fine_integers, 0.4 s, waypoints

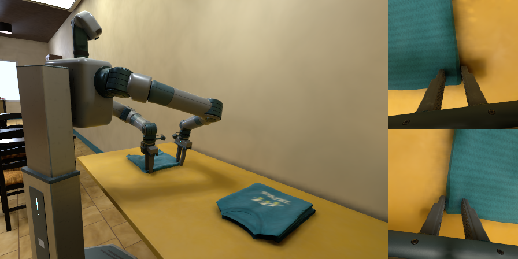R 551 -229 818, -1 17 -99, 35 93 15, 33. L 340 -151 818, 12 12 -99, -34 -93 -16, 34. Base. Camera -561 -966 1293, 85 49 -18, 50 -86 3
55057,-22859,81796,-5439,-30453,-2543,3295,34008,-15138,81780,-29462,5363,-1375,3353,0,0,0

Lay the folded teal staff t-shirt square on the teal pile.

55260,-22286,81618,-5425,-30434,-3177,2222,34291,-14525,81627,-29012,5327,-1474,2214,9,15,4
